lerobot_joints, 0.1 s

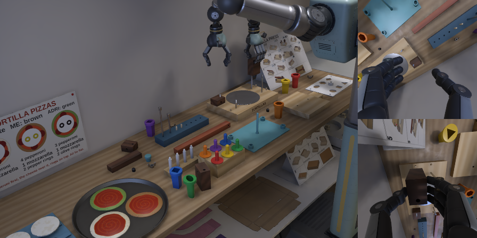R joints 107 6 -115 87 -66 21 -9, 528 7 215, -5 3 -100, -100 -1 5, 34, tips 0 -27 144, 23 25 146, 0 25 147, -23 25 146. L joints 133 57 -129 112 -80 20 9, 477 351 309, 0 -1 -100, 65 76 -1, 62, tips 0 41 144, 23 -39 146, 0 -39 147, -23 -39 147. Torso joints 868. Base. Camera -747 1620 949, 68 -56 -47, -66 -75 -8
{"right_j1.pos": 107.3, "right_j2.pos": 6.4, "right_j3.pos": -115.1, "right_j4.pos": 87.1, "right_j5.pos": -66.1, "right_j6.pos": 21.5, "right_j7.pos": -9.2, "right_grip.pos": 27, "right_thumb_x.pos": 0.0, "right_thumb_y.pos": -26.6, "right_thumb_z.pos": 144.2, "right_index_x.pos": 23.0, "right_index_y.pos": 25.2, "right_index_z.pos": 146.2, "right_middle_x.pos": 0.0, "right_middle_y.pos": 25.1, "right_middle_z.pos": 146.6, "right_ring_x.pos": -23.0, "right_ring_y.pos": 25.2, "right_ring_z.pos": 146.3, "left_j1.pos": 132.9, "left_j2.pos": 57.2, "left_j3.pos": -129.0, "left_j4.pos": 112.3, "left_j5.pos": -79.9, "left_j6.pos": 19.7, "left_j7.pos": 9.0, "left_grip.pos": 49, "left_thumb_x.pos": 0.0, "left_thumb_y.pos": 40.9, "left_thumb_z.pos": 144.5, "left_index_x.pos": 23.0, "left_index_y.pos": -38.7, "left_index_z.pos": 146.3, "left_middle_x.pos": 0.0, "left_middle_y.pos": -38.8, "left_middle_z.pos": 146.6, "left_ring_x.pos": -23.0, "left_ring_y.pos": -38.6, "left_ring_z.pos": 146.7, "t1.pos": 868.5, "forward.pos": 0.0, "left.pos": 0.0, "turn_left.pos": 0.0}

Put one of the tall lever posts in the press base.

{"right_j1.pos": 107.4, "right_j2.pos": 5.7, "right_j3.pos": -115.1, "right_j4.pos": 87.7, "right_j5.pos": -66.3, "right_j6.pos": 20.4, "right_j7.pos": -8.2, "right_grip.pos": 15, "right_thumb_x.pos": 0.0, "right_thumb_y.pos": -1.2, "right_thumb_z.pos": 134.7, "right_index_x.pos": 23.0, "right_index_y.pos": 11.8, "right_index_z.pos": 142.4, "right_middle_x.pos": 0.0, "right_middle_y.pos": 10.8, "right_middle_z.pos": 142.6, "right_ring_x.pos": -23.0, "right_ring_y.pos": 11.8, "right_ring_z.pos": 142.5, "left_j1.pos": 132.9, "left_j2.pos": 57.3, "left_j3.pos": -129.0, "left_j4.pos": 112.4, "left_j5.pos": -79.9, "left_j6.pos": 19.7, "left_j7.pos": 9.0, "left_grip.pos": 50, "left_thumb_x.pos": 0.0, "left_thumb_y.pos": 41.2, "left_thumb_z.pos": 144.5, "left_index_x.pos": 23.0, "left_index_y.pos": -38.5, "left_index_z.pos": 146.4, "left_middle_x.pos": 0.0, "left_middle_y.pos": -38.7, "left_middle_z.pos": 146.6, "left_ring_x.pos": -23.0, "left_ring_y.pos": -39.0, "left_ring_z.pos": 146.7, "t1.pos": 868.5, "forward.pos": 0.0, "left.pos": 0.0, "turn_left.pos": 0.0}
